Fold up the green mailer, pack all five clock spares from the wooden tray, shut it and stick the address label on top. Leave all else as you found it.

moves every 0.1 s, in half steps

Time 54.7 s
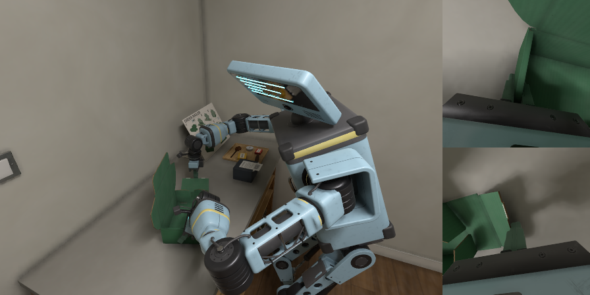C526 R461675516499600493506507600000e525613563 L456682421447585503504499600009e500621345

R495522440
R497532450498500499500
R496538452
R493494464
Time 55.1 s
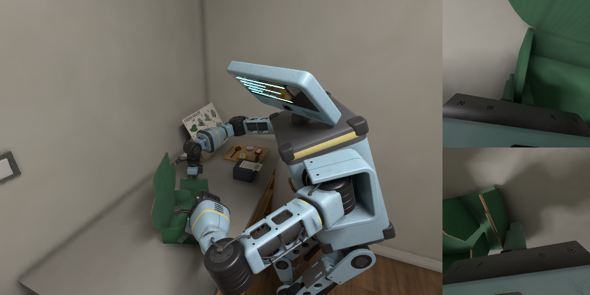C526 R461679504500600491505509599000e520616558 L456682421447585503504499600009e500622345

R496460470
R496448461
R496452452
R496458443 L496522500
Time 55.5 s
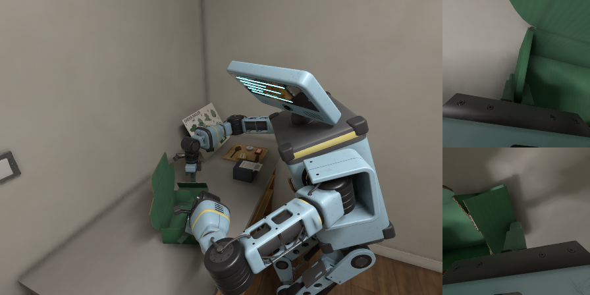C526 R461671499500600493506507600000e517613554 L456682421447585502504500600009e500622345

R494464442497500501524e478482472
R492472450497500507500e484484482
R492484461499500517540
R491496467502502525540
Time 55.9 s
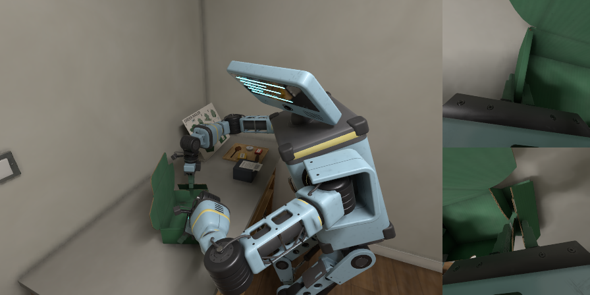C526 R460664487493599492505509599032e514610550 L456682421447585502504500600009e500622345

R488504470501504531540
R488516470501504536538
R487526472503502537519
R487532481501502536500
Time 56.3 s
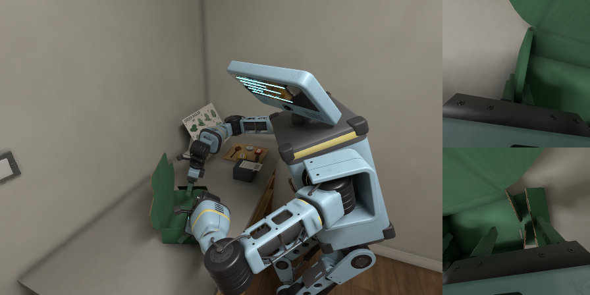C526 R458666481468594494506508600080e514613550 L456682421447585502504500600009e500622345

R489534490501502536490
R492532503503502532500e515522511
R493528510505502527478e512516508
R495522511513500515500
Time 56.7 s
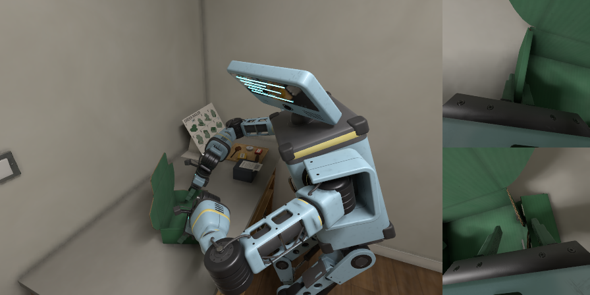C526 R456673480446584497505507600056e517618552 L456682421447585502504500600009e500621345

R497516505519500502473
R496512503523500498500
R496510503525500498483
R498508504525500498500
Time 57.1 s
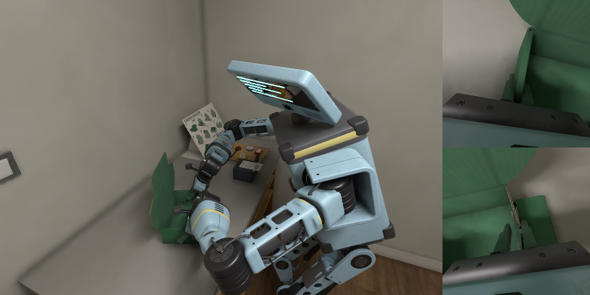C526 R456675481444582511505490599017e514618547 L456682421447584502504500600009e500621345

R498508504523500498500
R497506501514500498500 L496522500499498506500
R497504501
hold
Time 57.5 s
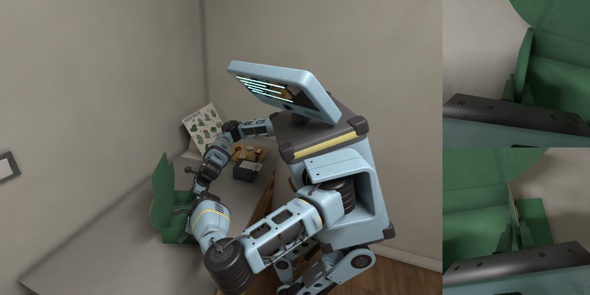C526 R456676482445581520505479598017e511618542 L456682421447585503504500600009e500621345

hold
hold
R497484501494500499507
R497462501488500497500e504476520
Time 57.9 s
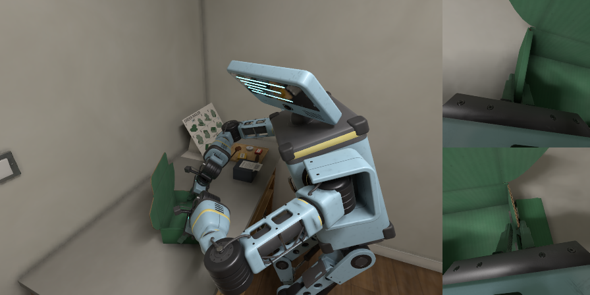C526 R456674482445582518505481598019e511617543 L456682421447585503504499600009e500621345

R501434503482504481500e502458523
R508418511479506464476e503452526
R511430538478504457500e516458541 L496522498
R512456569478502457500
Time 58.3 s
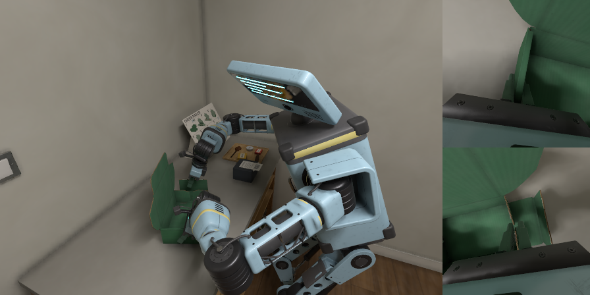C526 R458659485465593507505494600002e513608550 L456682421447585503504499600009e500621345

R511476591481500460500
R509496599484500464500
R508518596482500467500
R506540587482500472500
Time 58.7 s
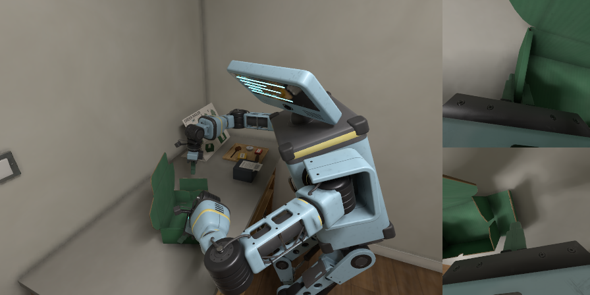C526 R461657506492599494505507600000e522607562 L456682421446584503504499600009e500621345

R504572553485500484500
R501590521487500494500e517534510
R500564504
hold
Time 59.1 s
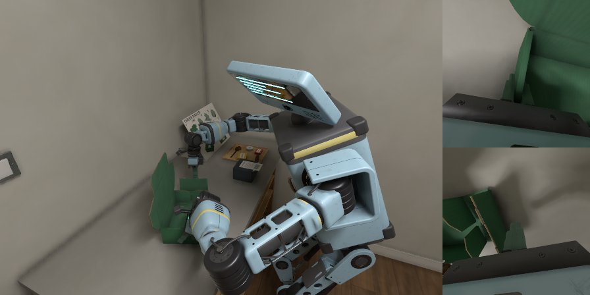C526 R462672513500599484506516599000e526613564 L456682421447585503504499600009e500622345

L496522498
R497502501500500500500
hold
R497508496498500499500
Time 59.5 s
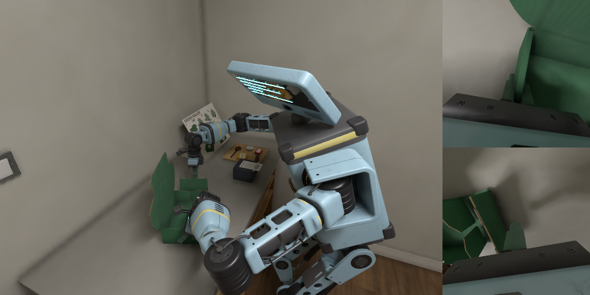C526 R461672513499599484506516599000e526613564 L456682421447584503504499600009e500622345

R496536480491500500500
R496564465484500501500
R497558463488500501500
R495530467496500500500
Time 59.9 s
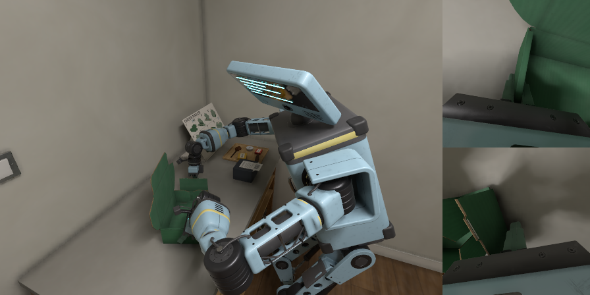C526 R461682507499597477505523597000e526619562 L456682421447585503504499600009e500622345

R495512473497500501500
R498506481
R499498488
R498492490
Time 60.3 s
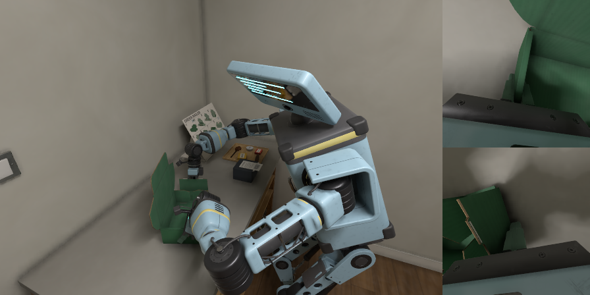C526 R461683504498597476506524597000e525621560 L456682421447584503504499600009e500622345

R497484488501500498500
R498476486503500499500
R497468479504498500500
R497462472507498499500
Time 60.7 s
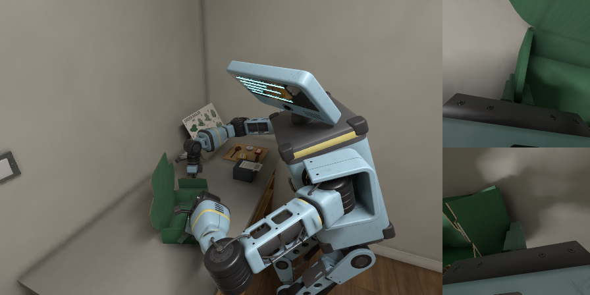C526 R461677502499598480505520598000e523618560 L456682421447584502504500600009e500622345

R497458463509500500500e474474479
R497462459509500500500
R497478468505500498500
hold
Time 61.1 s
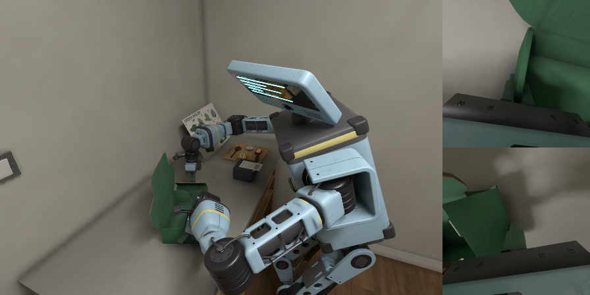C526 R460669496500599486506514599000e518613555 L456682421447585502504499600009e500621345

hold
hold
R496486476504500500500
R494470455511500501524
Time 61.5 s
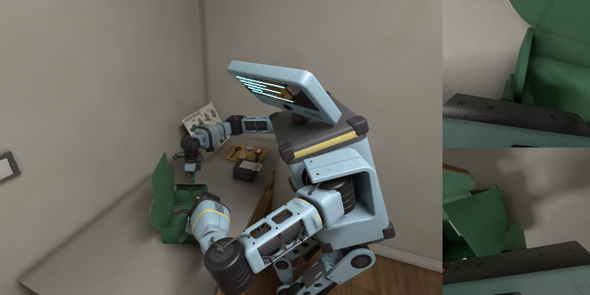C526 R460667493500599489506511599000e517613554 L456682421447584503504499600009e500622345

R493470453507500508500
R491480463503502517540
R490492469502502525540
R488504470501502531540
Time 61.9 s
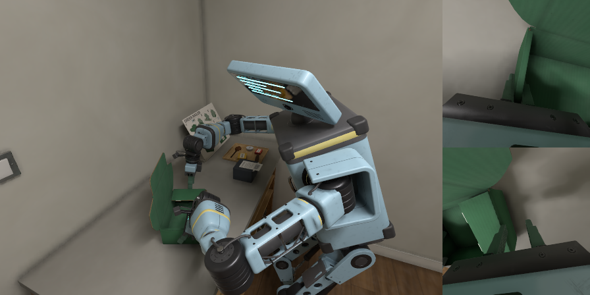C526 R459664488485599494507507600046e514611551 L456682420447584502502499600009e501622345

R489516453499500535540e502508501
R491526443497500536500
R496536438494496537500
R495504497500500500500 L496504500500500500500
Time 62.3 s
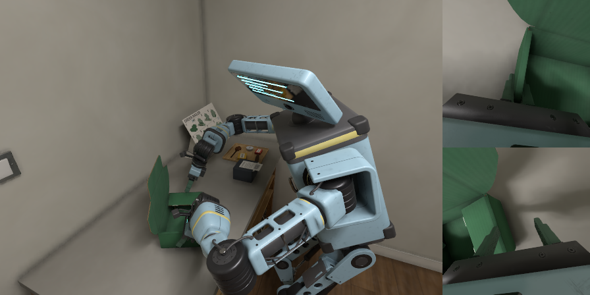C526 R456664487459591499509506599076e516612554 L455682416447585499499500600009e501621343

R498504504500500485500 L495504502
R495508497501500494494
L499504502500502500500
hold
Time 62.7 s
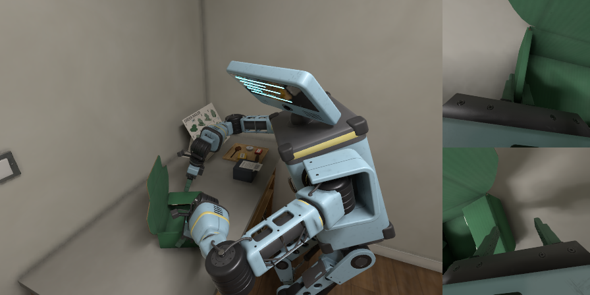C526 R456663486465594498509506599073e516611553 L454682416447585499499500600009e501621343

hold
hold
hold
L501504503
R501510503502498496503
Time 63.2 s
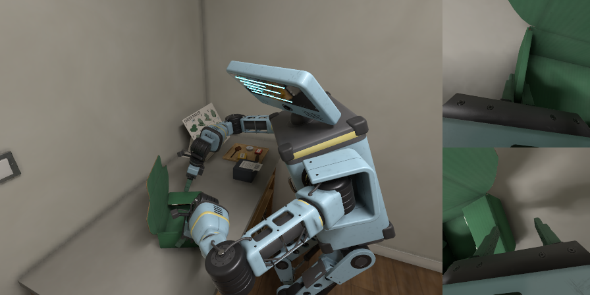C526 R456663486465594498509506599073e516611553 L454682416447585499499500600009e501621343

R493504501504488497500 L501508503
R483500494504478497510 L501514503
R485502480501482498500 L501518503
R491510467498492499510 L501522503
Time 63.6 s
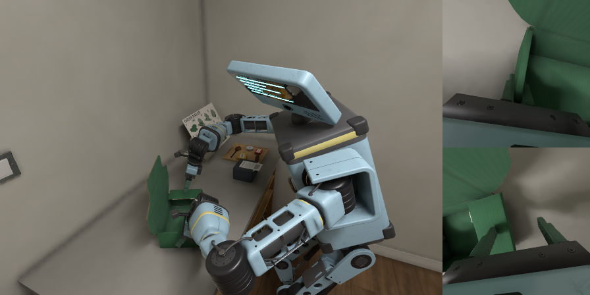C526 R454663484466594495498505600086e515611551 L454682416447585499499500600009e502621343

R494522462496498503500
R488534464495502506496
R489540477497502516500
R487542494500504524482
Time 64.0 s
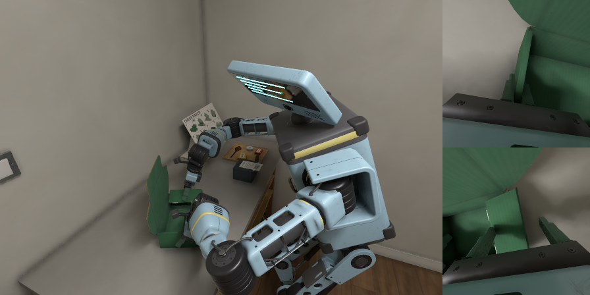C526 R452668476460591491497509600092e513615547 L454682416447585499499500600009e501622343

R488544508503504526500e512522508
R487548523511506523471
R487548527520506514500
R489544528529506505467
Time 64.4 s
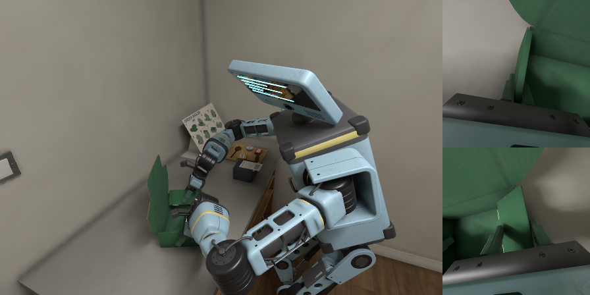C526 R452670473444582490495509599054e515618548 L455682417447585499498499600009e501622344

R491548533537506497500
R491528514536502499480
R496504503530502501500
R497506505526502501500
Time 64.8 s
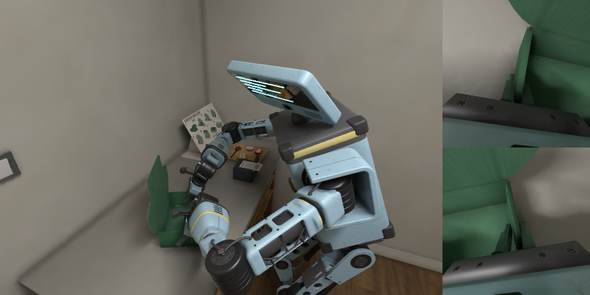C526 R451676477445583510498486599019e511619542 L455682417447585499498499600009e501622343

R496506503518500499500
hold
hold
hold
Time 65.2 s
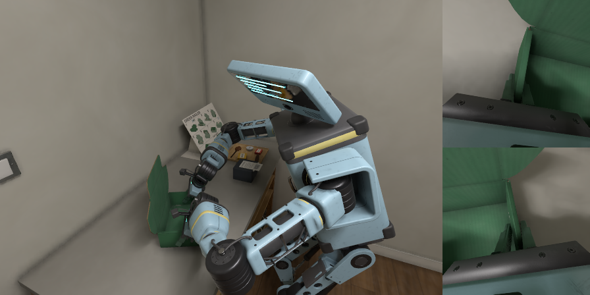C526 R451677478444582515497480598019e510619540 L454682417447585499498500600009e501622343

hold
hold
hold
R498512504
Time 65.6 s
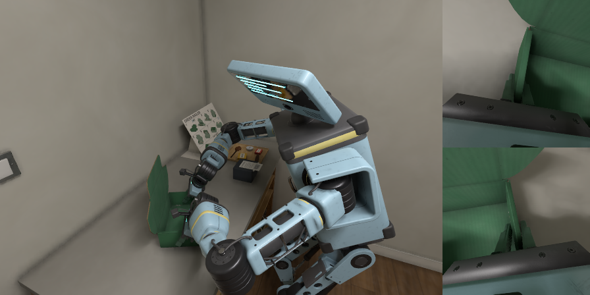C526 R451677478444582515497480598019e510619540 L454682417447585499498500600009e501622343

R498520510
R499530513
R498538514e501508498
R500544515
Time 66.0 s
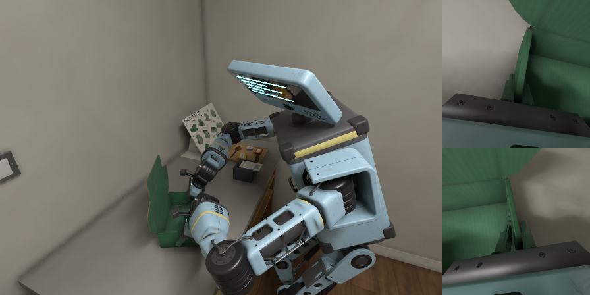C526 R451678478443581514497481598020e511619540 L454682417447585500498499600009e501622343

R500546513505504498510
R500548513
R499548513507502499486
R498546510
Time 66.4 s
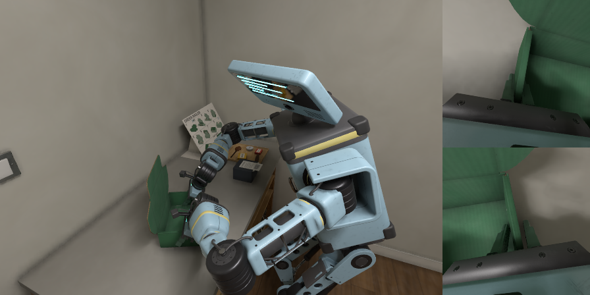C526 R451680479446583516497480598027e510619539 L455682417447585500498499600009e501622344

hold
R496546514
R496546514506502505490
hold
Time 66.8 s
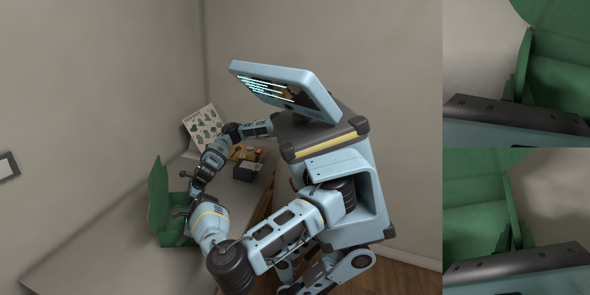C526 R451680478447583514497482598019e511620540 L455682417447585500498499600009e501622344

R496546514508500506510
R496548514510500507506
hold
hold
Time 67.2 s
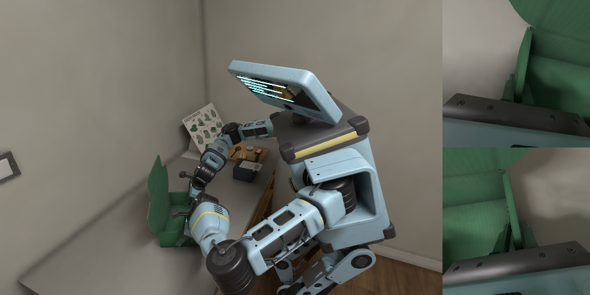C526 R451681479447584514496481598025e510620540 L455682417447585500498499600009e501622344

R495542511506502507500
hold
hold
hold
